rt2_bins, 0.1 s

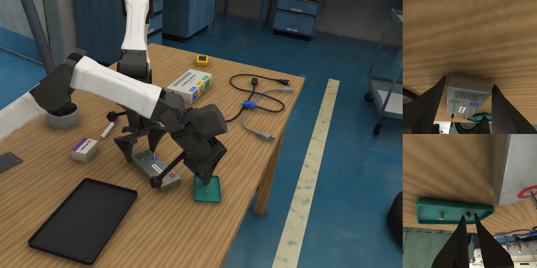R 527 36 18, 21 57 -79, -94 33 -1, 16. L 319 13 16, 40 -11 -91, 28 96 0, 75. Camera 905 -619 635, -44 72 -53, 82 57 8

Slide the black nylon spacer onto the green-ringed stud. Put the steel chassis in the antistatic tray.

0 128 128 128 128 128 128 201 128 128 127 128 128 128 0
